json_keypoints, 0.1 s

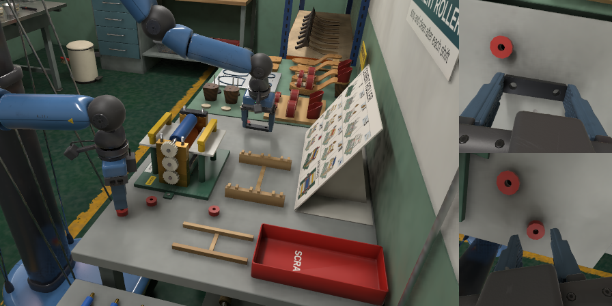R 345 -176 893, 0 0 -100, 49 -87 0, 39. L 592 316 877, 1 20 -98, 100 -5 0, 79. Base. Camera 745 -787 1467, -18 82 -54, 97 24 3
{"right": {"points": [345.1, -175.7, 1013.5, 330.5, -150.4, 893.4, 359.5, -201.8, 893.5]}, "left": {"points": [591.4, 291.6, 994.4, 641.9, 313.7, 876.9, 542.8, 318.4, 877.1]}, "base": [0.0, 0.0, 0.000]}

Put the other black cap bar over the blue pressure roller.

{"right": {"points": [344.6, -175.9, 1013.5, 330.1, -150.6, 893.5, 359.1, -202.0, 893.6]}, "left": {"points": [584.0, 278.7, 1023.4, 626.8, 293.2, 904.3, 542.6, 308.9, 906.8]}}
